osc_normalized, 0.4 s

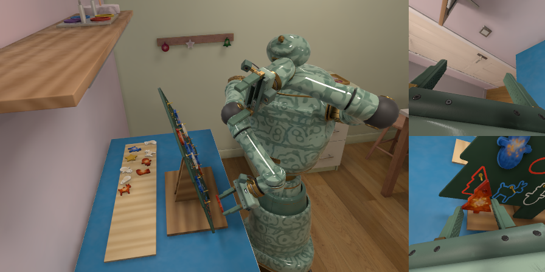R 560 -12 122, 46 -68 -57, -54 -73 42, 54. L 629 77 562, 97 -17 -16, -20 -29 -94, 110. Base. Camera 1218 430 862, -68 -54 -49, -60 80 -4

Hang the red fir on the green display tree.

[0.013, -0.011, -0.007, 0.000, 0.000, 0.000, 0.21, 0.000, 0.000, 0.000, 0.000, 0.000, 0.000, -1.00, 0.000, 0.000, 0.000]
